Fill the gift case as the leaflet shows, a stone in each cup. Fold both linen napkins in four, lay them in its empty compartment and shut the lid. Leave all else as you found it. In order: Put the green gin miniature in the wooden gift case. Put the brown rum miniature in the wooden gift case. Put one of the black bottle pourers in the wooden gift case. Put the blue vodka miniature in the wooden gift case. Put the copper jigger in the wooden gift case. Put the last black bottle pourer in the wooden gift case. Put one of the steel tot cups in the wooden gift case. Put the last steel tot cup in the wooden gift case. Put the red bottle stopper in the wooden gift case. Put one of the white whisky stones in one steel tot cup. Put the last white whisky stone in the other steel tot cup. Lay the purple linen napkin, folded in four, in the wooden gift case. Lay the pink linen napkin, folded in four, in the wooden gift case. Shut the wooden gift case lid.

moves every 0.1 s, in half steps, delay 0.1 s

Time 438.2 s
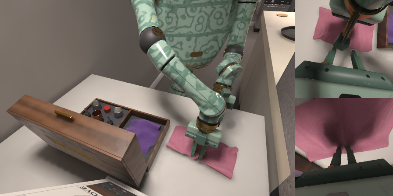C540 R536648335484595474586500448018e500556390 L556634363474586457415500552046e604600449

R498504501500500500496
hold
R500502500500500500496
R500504500
R498504501500500500497
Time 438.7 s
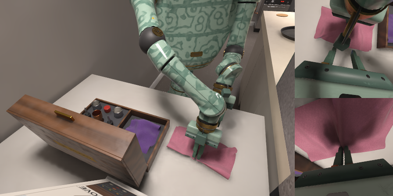C540 R536648335484595474586500449006e500556390 L556634363474586457415500552046e604600449

hold
hold
hold
R498504501500500500497
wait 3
R498502501 L499504498500500500504
R498498501501500497500 L498510494498500501500
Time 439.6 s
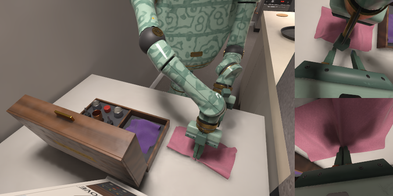C540 R536648335484595474586500449002e500556390 L556634363474586457415500552046e604600449

R498494501503500497500 L495514491
R500488500506500498500 L494516489496502501500
R500486500506500498500 L494518489
R500486500503500497500 L497520491496500501500
R498488501503500497500 L494518489496500501500
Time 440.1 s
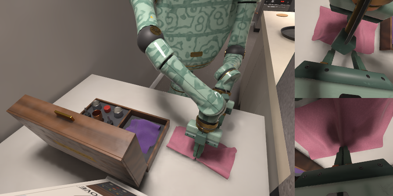C540 R536646335486596477586500449002e499555389 L555639360473585456415500553050e604600447

R498488501504500499500 L494516489497500503500
R501490502504500499500 L495512493
L499508496498502501500
R500496500
R500498500 L498500501
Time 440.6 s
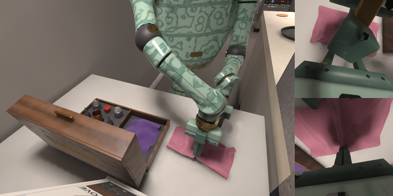C540 R536644335488597479586500449002e497553388 L554642358471584454415500553050e605599446

hold
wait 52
L499500498
L493500492
L486502484
L484502480
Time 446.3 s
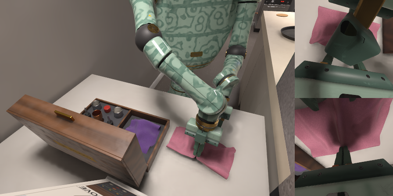C540 R536644335488597479586500449003e497553388 L553643357471584454415500553050e605599445

L487502481500498500500
L492500490
hold
L500500500
hold
hold
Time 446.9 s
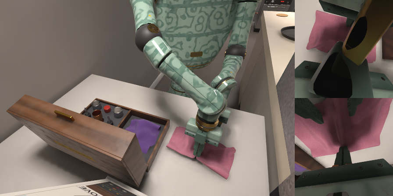C540 R536644335488597479586500449003e497553388 L551643353472584454415500553050e602597441

hold
hold
L501504502
L500508500
L500510500
L500510500
